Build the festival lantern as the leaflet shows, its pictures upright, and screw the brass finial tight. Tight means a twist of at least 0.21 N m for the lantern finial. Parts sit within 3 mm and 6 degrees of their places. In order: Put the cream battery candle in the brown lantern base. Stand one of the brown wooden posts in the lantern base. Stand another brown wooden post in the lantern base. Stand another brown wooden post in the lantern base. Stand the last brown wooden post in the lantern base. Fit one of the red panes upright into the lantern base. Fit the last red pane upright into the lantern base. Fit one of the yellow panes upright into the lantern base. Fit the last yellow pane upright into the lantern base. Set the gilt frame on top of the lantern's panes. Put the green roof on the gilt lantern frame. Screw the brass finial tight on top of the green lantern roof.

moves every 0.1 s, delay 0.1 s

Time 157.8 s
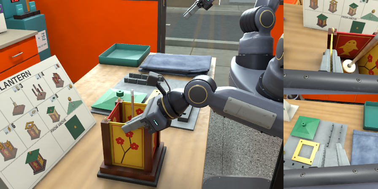C527 R551563566429571501502500600024e666499578 L490606405420557519524500597003e607588362

hold
hold
hold
hold
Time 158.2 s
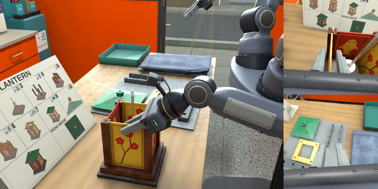C527 R551563566429571501502500600024e666499578 L490607405420557519523500597024e607589362

hold
L504496499
L509493498
L517488497
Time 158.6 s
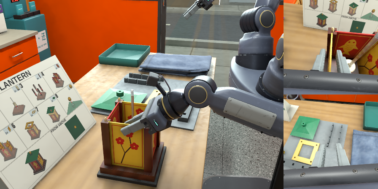C527 R551563566429571501502500600024e666499578 L491606405420557519523500597024e607588362

L522483495e519494496
L524478495e521489495
L522475498500500500528e517485495
L515475511500500499500
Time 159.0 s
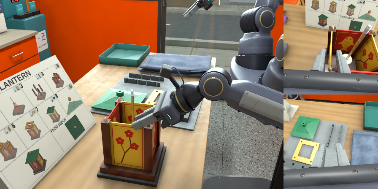C527 R551563566429571501502500600024e666499578 L499600403420557519523500597024e615585360

L508478527500499497500
L505484541499499496500e471482499
L505490549499499496500e463485502
L506493552499499496500e458485505
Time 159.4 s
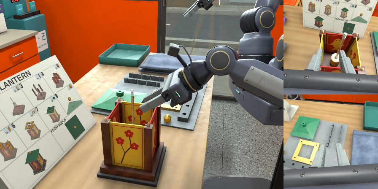C527 R551563566429571501502500600024e666499578 L504591413422560518522500597045e611577359

L507494552499499495500e453483509
Re500500500 L508494551499499495500e449481514
L508494550499499495500e448481518
L508496550499499496500e447482524
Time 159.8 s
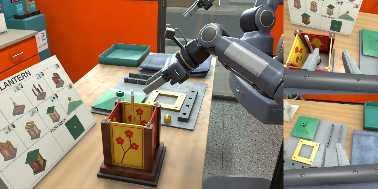C527 R551563566430571501502500600024e666498578 L507588435426566516521500598052e591570363

L509501548499500496500e452485526
L512509545499501497500e458493527
L515517541499502498500e464504527
L518526538500502499500
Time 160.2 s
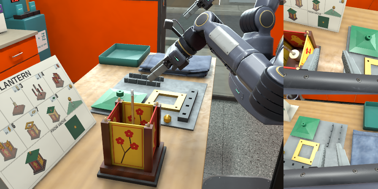C527 R551563566429571501502500600024e666499578 L510589456430570514520500598052e570564373

L519531535501503499500
L520533534500503500500
L520534535500503500500e475523531
L520533534500503500500e478527530
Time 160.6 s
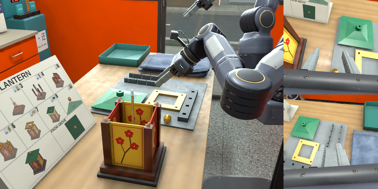C527 R551563566429571501502500600024e666499578 L518602472431571517524500597052e558570384

L520534533500503500500
L520534534500503500500
L520534534500504500500
L519532532500503500500
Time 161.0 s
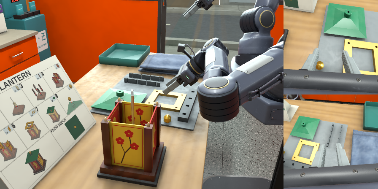C527 R551563566429571501502500600024e666499578 L526617487432571520528500596052e548581399

L518530529500503499500
L513522522e496519524
L509514514500501500500e498514514
L505506506
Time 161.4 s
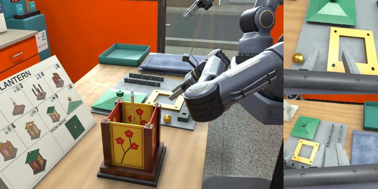C527 R551563566429571501502500600024e666499578 L533630499433571522532500595052e545591413

hold
hold
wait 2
L501499499
L500499498
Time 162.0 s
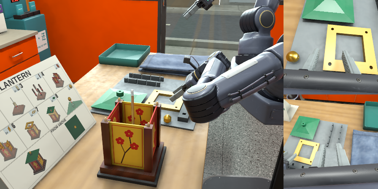C527 R551563566429571501502500600024e666499578 L534631501433571522532501595052e545592415

hold
hold
hold
L497505501500501500500
L492511503
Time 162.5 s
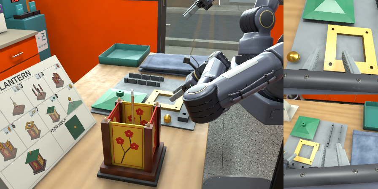C527 R551563566429571501502500600024e666499578 L534631500433571522532500595052e545592414

L486516505
L482520507501501500500
L483519507
L486516505
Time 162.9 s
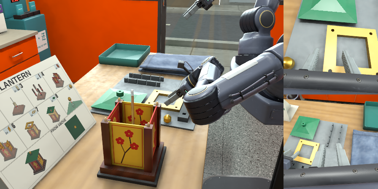C527 R551563566429571501502500600024e666499578 L528638503433571524533500594052e545593414

L490511504
L494507502
L498503501
L500500500
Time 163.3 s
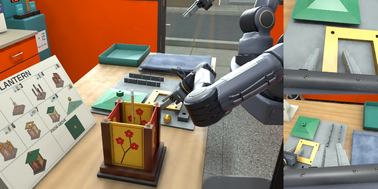C527 R551563566429571501502500600024e666499578 L523644504434571524534500594052e546595414

hold
L501499499500500500468
hold
hold
hold
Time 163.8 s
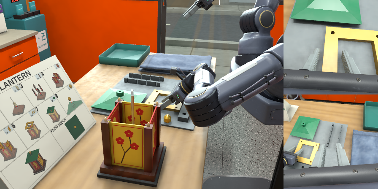C527 R551563566429571501502500600024e666499578 L523644505434571524534500594044e546595414

hold
hold
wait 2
L501493500
L501485500
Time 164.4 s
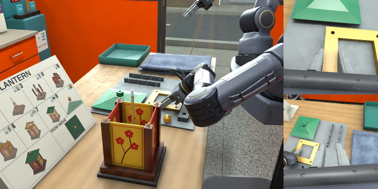C527 R551563566429571501502500600024e666499578 L523644504434571524534500594031e546595414

L501474500
L500465497
L495461484e500480484
L491463471500499500500
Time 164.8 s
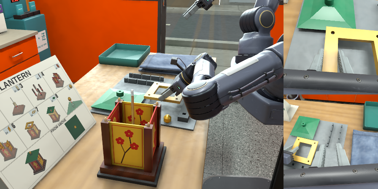C527 R551563566429571501502500600024e666499578 L522632504434571524534500594031e544589414

L489463462
L488464461500498501500
L488464460
L488465461e523474462
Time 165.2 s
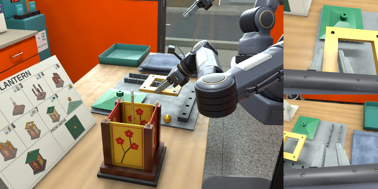C527 R551563566429571501502500600024e666499578 L517616488433571523532500595031e548578399

L488465461501499500500e528477461
L488465460501498500500e530475464
Re500500501 L488465461500498500500e530475469
L488465460e533477471
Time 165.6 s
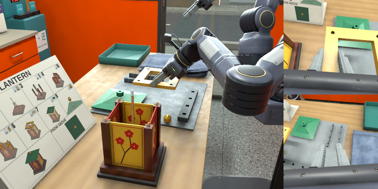C527 R551563566429571501502500600024e666499578 L512602470433571522531500595031e560566382

L488466460500499500500e534479474
L487470459500498501500e534485476
L486473457e533489481
L486476455500498500500e533494481
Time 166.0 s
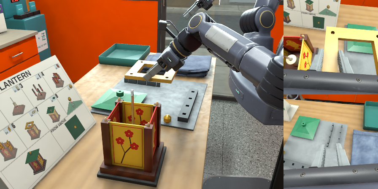C527 R551563566429571501502500600024e666499579 L506588453432571520529500596031e574558371

L486479453
L485480452
L485480452500498500500e523501490
L485480452
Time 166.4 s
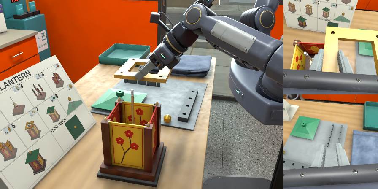C527 R551563566429571501502500600024e666499579 L499579432432571519527500596031e588555364

L486482454500498501500
L486483454500498501500
L488491460
L491501470500499500500e504509498
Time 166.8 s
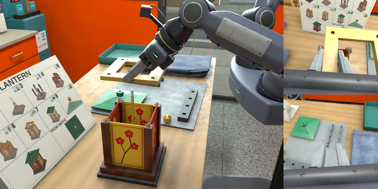C527 R551563566429571501502500600024e666499579 L493572412432571518525500597031e595555361

L495513481
L498523490
L500530497
L500533500
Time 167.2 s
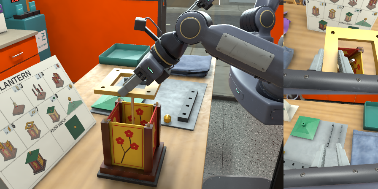C527 R551563566429571501502500600024e666499579 L490579404432571517524500597031e597560360

L501533501e504522499
Re500500499 L501530501e503521500
L502523501
L502513501
